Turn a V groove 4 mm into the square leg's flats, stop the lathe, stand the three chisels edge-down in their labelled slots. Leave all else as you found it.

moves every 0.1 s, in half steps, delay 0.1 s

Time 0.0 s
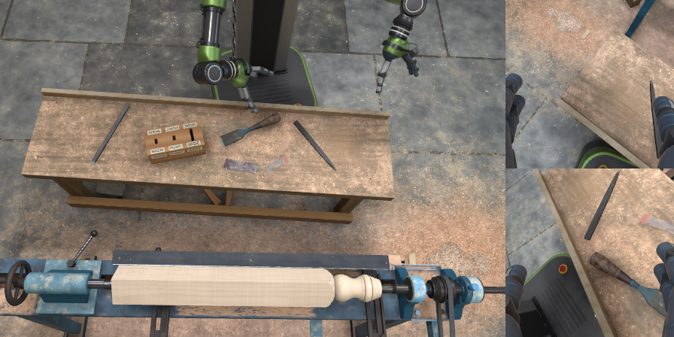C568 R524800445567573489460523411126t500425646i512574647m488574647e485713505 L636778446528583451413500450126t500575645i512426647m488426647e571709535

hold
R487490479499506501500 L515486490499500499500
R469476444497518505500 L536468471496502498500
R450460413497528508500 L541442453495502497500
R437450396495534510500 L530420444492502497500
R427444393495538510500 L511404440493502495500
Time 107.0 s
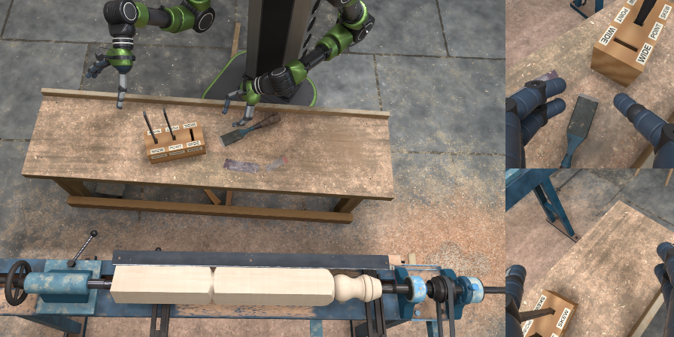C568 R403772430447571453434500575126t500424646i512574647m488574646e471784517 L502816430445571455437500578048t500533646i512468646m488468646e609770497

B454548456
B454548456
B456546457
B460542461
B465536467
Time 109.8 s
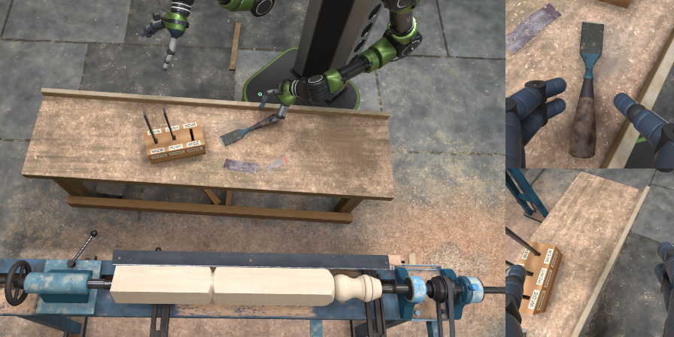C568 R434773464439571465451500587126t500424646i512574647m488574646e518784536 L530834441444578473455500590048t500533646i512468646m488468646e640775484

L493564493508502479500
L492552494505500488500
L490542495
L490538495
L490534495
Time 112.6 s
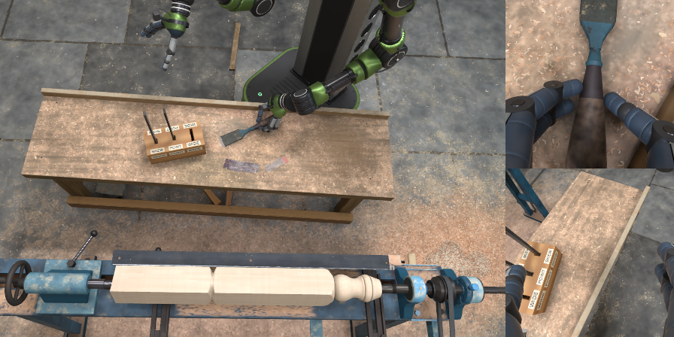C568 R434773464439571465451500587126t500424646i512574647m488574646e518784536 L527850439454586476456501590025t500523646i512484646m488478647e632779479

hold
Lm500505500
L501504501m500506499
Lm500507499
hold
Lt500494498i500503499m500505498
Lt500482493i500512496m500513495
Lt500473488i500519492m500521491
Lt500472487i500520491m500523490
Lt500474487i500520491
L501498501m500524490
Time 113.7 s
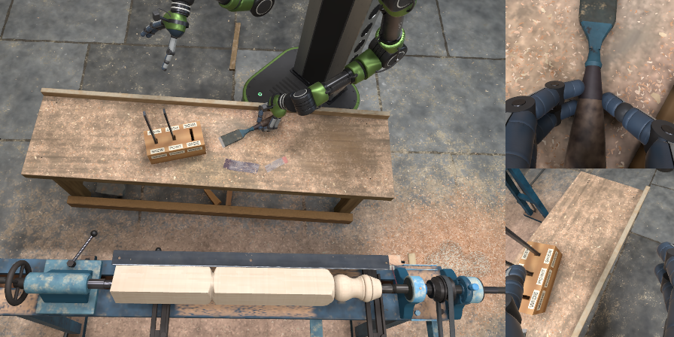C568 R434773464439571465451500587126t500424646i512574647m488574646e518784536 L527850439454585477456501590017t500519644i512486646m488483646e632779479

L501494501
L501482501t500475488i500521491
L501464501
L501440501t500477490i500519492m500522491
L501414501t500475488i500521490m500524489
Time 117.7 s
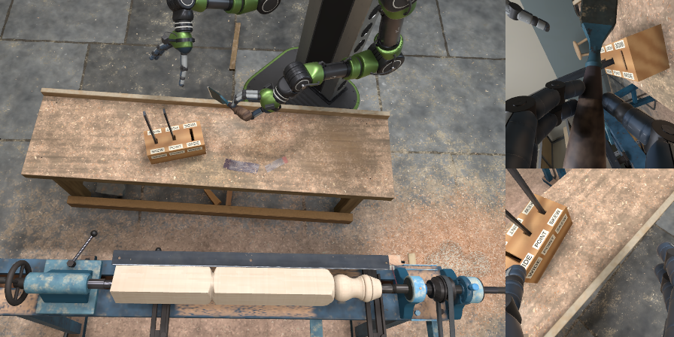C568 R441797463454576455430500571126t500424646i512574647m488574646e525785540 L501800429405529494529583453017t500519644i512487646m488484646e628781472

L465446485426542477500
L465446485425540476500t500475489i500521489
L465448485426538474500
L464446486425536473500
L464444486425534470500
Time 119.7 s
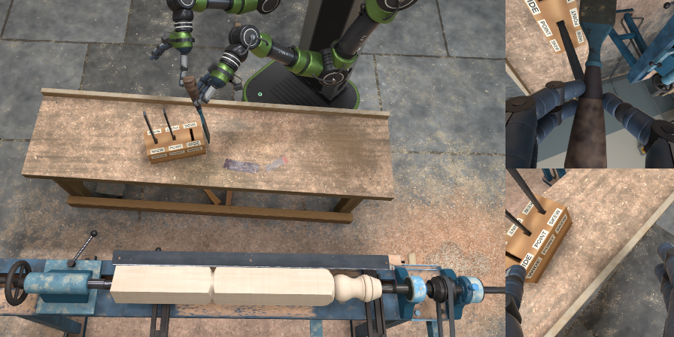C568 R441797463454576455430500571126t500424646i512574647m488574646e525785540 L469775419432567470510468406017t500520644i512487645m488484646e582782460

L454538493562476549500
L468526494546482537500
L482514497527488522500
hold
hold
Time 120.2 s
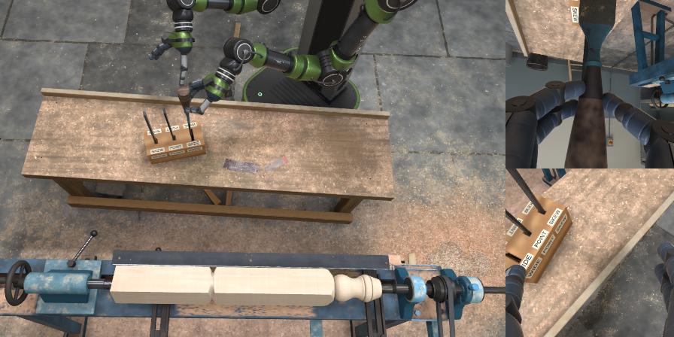C568 R441797463454576455430500571126t500424646i512574647m488574646e525785540 L463780418421558480525500403017t500520644i512487645m488484646e581782459

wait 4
L504496502
hold
hold
hold
L503512503499502499500
L503528503499502496500
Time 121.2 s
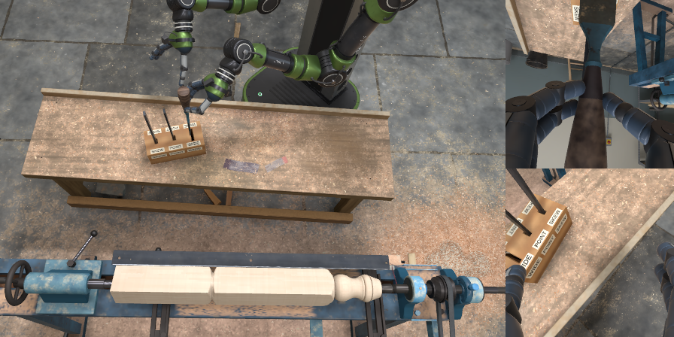C568 R441797463454576455430500571126t500424646i512574647m488574646e525785540 L463781418421558480525500403017t500520644i512487645m488484646e581782459

L501540504498502494500
L500542503498502494500
L500536503
L501528501
L503522500
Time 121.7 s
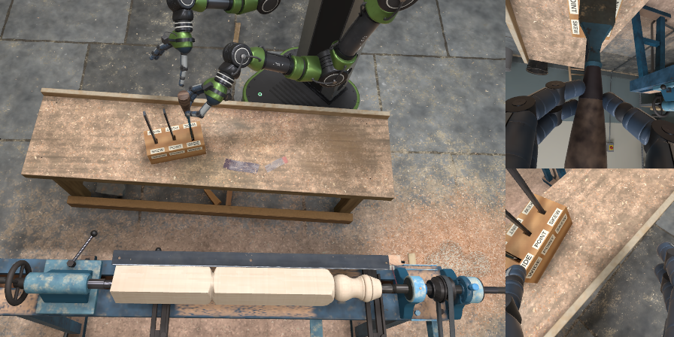C568 R441797463454576455430500571126t500424646i512574647m488574646e525785540 L462788418423560480524498403017t500520644i512487645m488484646e582782459

L503518500
L503518500
L504520502
L503526500500500497500
L504530499
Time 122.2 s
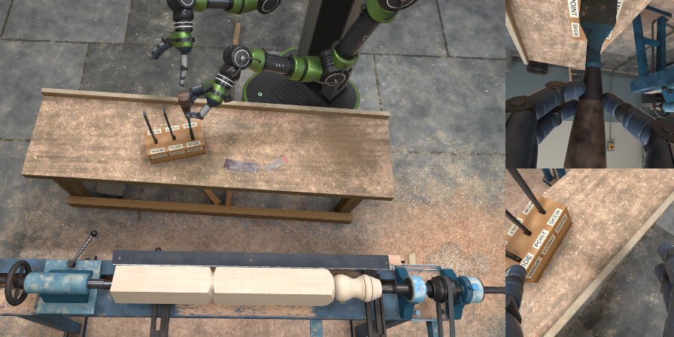C568 R441797463454576454430500571126t500424646i512574647m488574646e525785540 L462790419422559480523498403017t500519644i512487645m488484646e583782459

L503530497
Lt500477490i500520491m500524489
hold
hold
L504508496
L504498496
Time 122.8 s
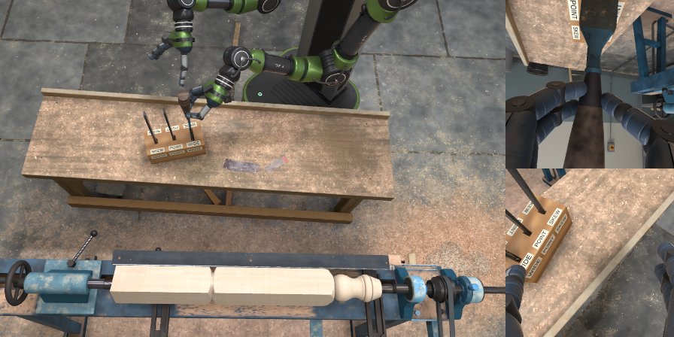C568 R441797463454576454430500571126t500424646i512574647m488574646e525785540 L462791419422560480523498403015t500518644i512488644m488484646e583782459

L503488497
L503480497
L503470500
L503464500
L503470503
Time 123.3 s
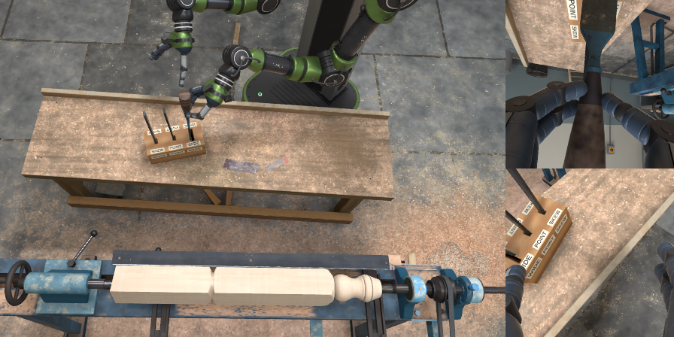C568 R441797463454576455430500571126t500424646i512574647m488574646e525785540 L463788418423561480523498403015t500519644i512489644m488485646e582782459

hold
hold
hold
hold
L501500499504498496500
L500506497509496492500
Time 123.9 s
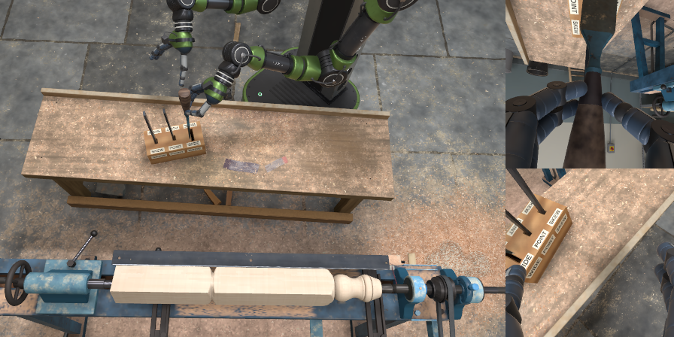C568 R441797463454576455430500571126t500424646i512574647m488574646e525785540 L462787419423561480524498403015t500519644i512489644m488485646e581782459

L500510497510496491500
L499512499
Li500518492m500524488
hold
hold
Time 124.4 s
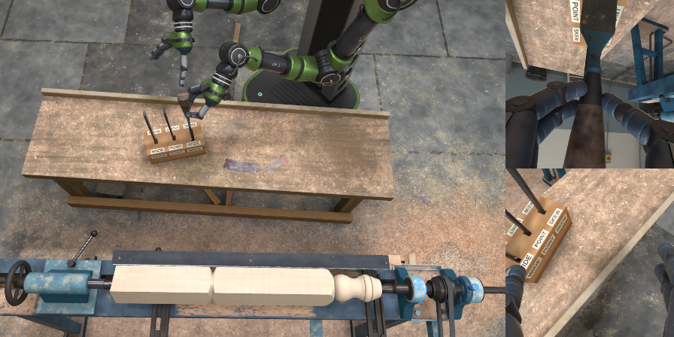C568 R441797463454576455430500571126t500424646i512574647m488574646e525785540 L462789418426565482525501403015t500519644i512489644m488485646e579781458

hold
L505500503
L507502505
L507508505
L505510503
L504514502
L504516502
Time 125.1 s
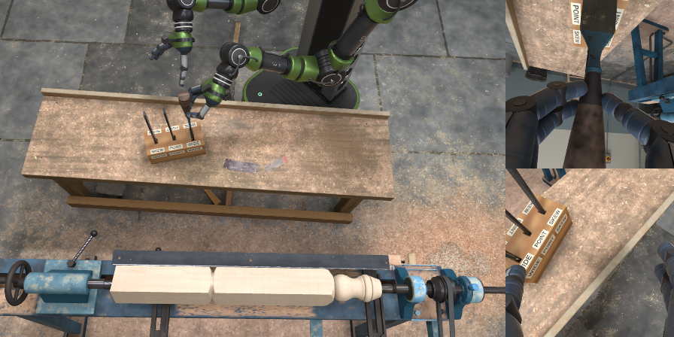C568 R441797463454576455430500571126t500424646i512574647m488574646e525785540 L463790419426565482525501403015t500519644i512489644m488485646e580782459

L503516500
L503516500
L503510500
hold
hold
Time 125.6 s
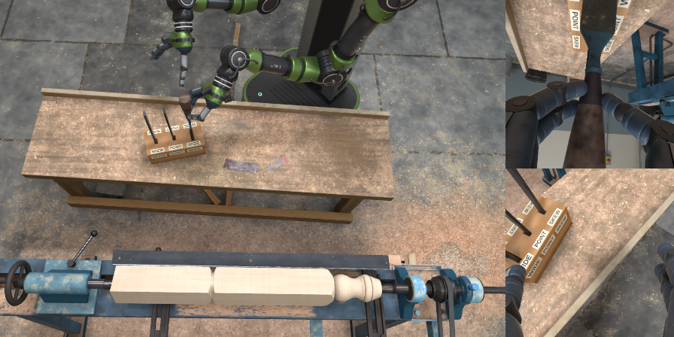C568 R441797463454576455430500571126t500424646i512574647m488574646e525785540 L463794419426565482525501403015t500519644i512489644m488485646e581782459

hold
L503512500
L503526500
L503538500
L501544501
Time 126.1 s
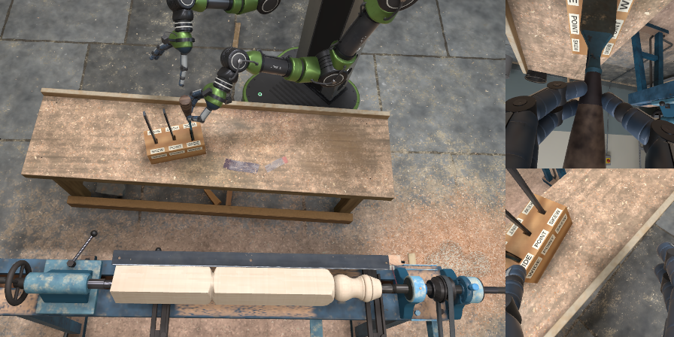C568 R441797463454576455430500571126t500424646i512574647m488574646e525785540 L463798419426565482525501403015t500519644i512489644m488485646e582782459

L501544501
L501544501
L503540500
L503536500
L503528500
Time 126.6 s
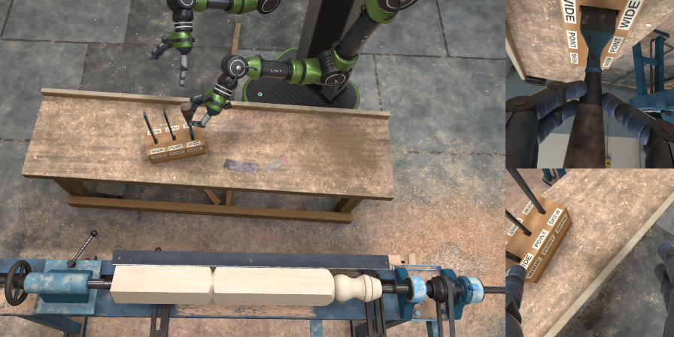C568 R441797463454576455430500571126t500424646i512574647m488574646e525785540 L463806419426565482525501403015t500519644i512489644m488485646e584783459

L503520500m500525487
L503514500
L503510500
L503508500
hold
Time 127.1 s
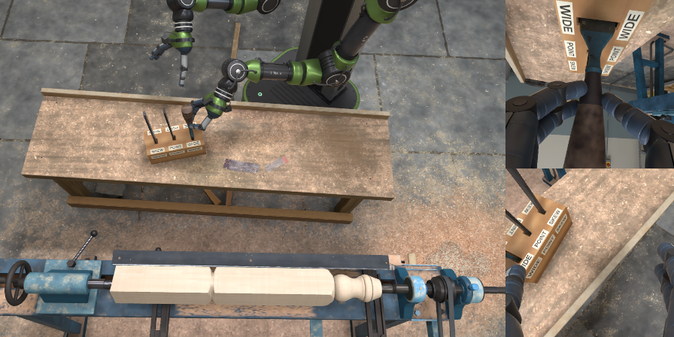C568 R441797463454576455430500571126t500424646i512574647m488574646e525785540 L463809419426565482525501403015t500519644i512489644m488485646e584783459

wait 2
L501500501t500488496i500509497m500513495
Lt500499500i500501500m500500501
Lt500501500i500498500m500499500
Lt500502500i500497500m500497500
Lt500503499i500496500m500497499
R501496504 Lt500508500i500488501m500490500
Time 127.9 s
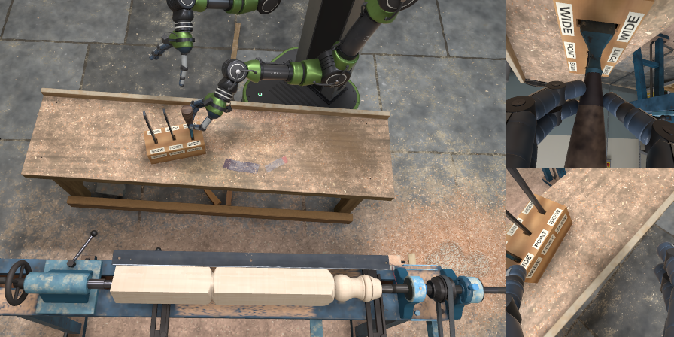C568 R441797463454576455430500571126t500424646i512574647m488574646e525785540 L463810419426565482525501403020t500522645i512487645m488482646e584783459

R500488518 Lt500515500i500483501m500486500
R499480535 Lt500511501i500485502
R497472548 Lt500505501m500493500
R495468555 L504498502i500495500
R495466558 L520498504t500499500i500498500
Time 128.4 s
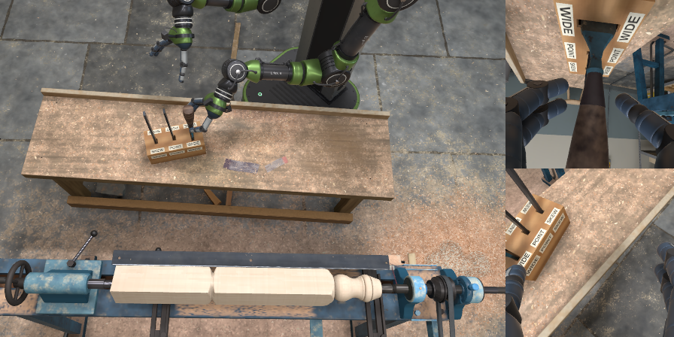C568 R440794469454576454430500571126t500424646i512574647m488574646e526785540 L463810419426565482525501403049t500535646i512469647m488468646e584783459

R496466559 L539498508
R496466559 L556496512i500499500
R498466558 L566492517t500504500i500495500m500495500
R496466559 L574480517t500512500i500487500m500487500
R498468555 L582466521t500520500i500480500m500479500
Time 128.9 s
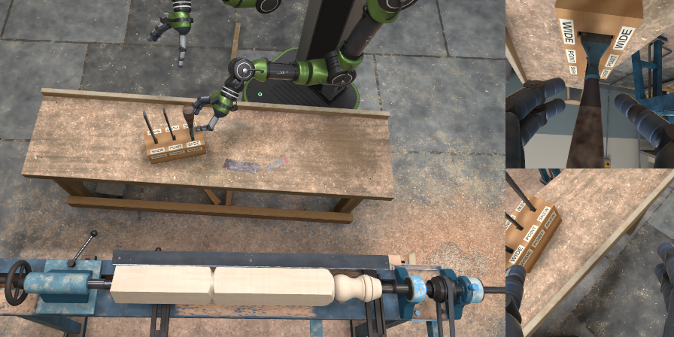C568 R439788479454576454430500571126t500424646i512574647m488574646e526785541 L471809421426565482525501403054t500536645i512465646m488465646e593784461

R497476542 L592448523t500525500i500475500m500475500
L599434525t500526500i500476500m500478500
L605424525t500521500i500483501m500483501
L608422525i500488499m500488500
L608420525i500493499m500492499
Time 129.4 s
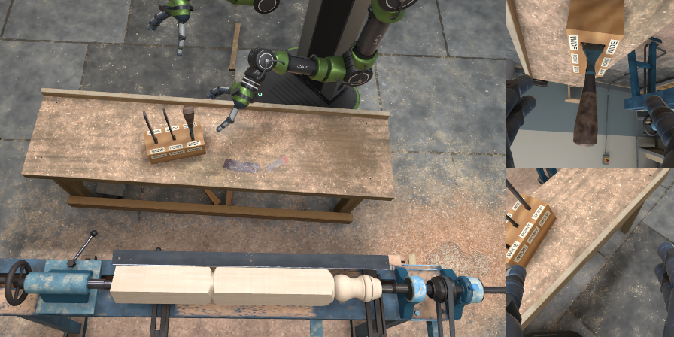C568 R439785485454576454430500571126t500424646i512574647m488574646e525785541 L489798425426565482525501403124t500573646i512431647m488432647e609785463

L602424525
L575444519
hold
L518486505m500499500
hold
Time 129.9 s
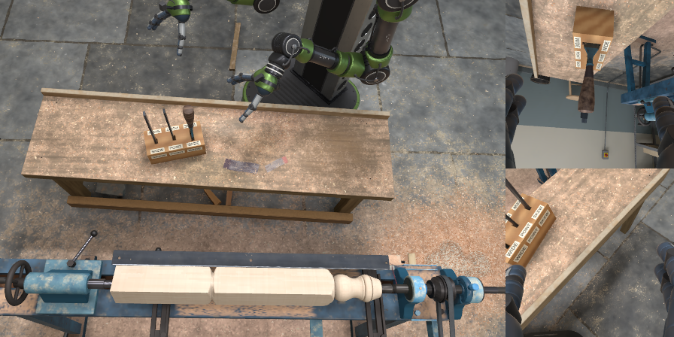C568 R439785485454576455430500571126t500424646i512574647m488574646e525785541 L504787429426565482525501403126t500575646i512426646m488426646e620783464

hold
hold
hold
hold
hold
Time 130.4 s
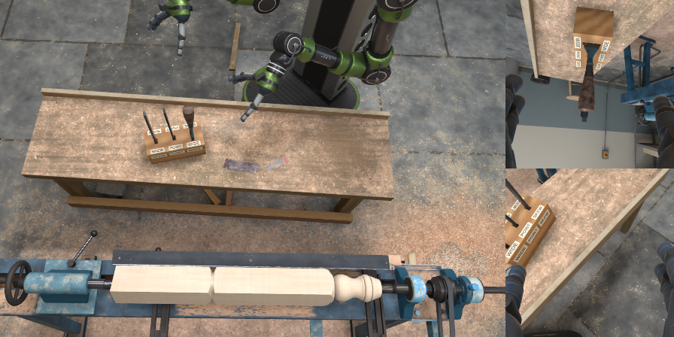C568 R439785485454576455430500571126t500424646i512574647m488574646e525785541 L504787429426565482525501403126t500575646i512426646m488426646e620783464

hold
hold
hold
hold
hold
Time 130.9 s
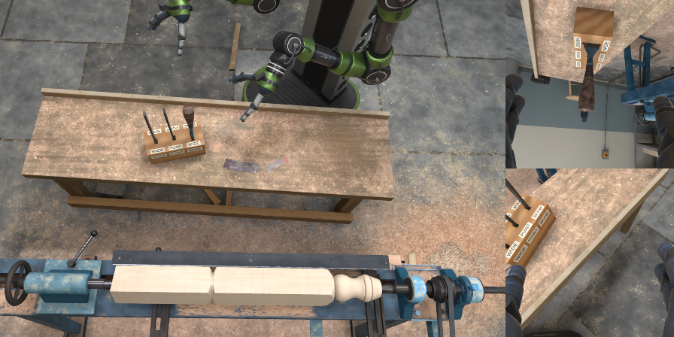C568 R439785485454576455430500571126t500424646i512574647m488574646e525785541 L504787429426565482525501403126t500575646i512426646m488426646e620783464

done
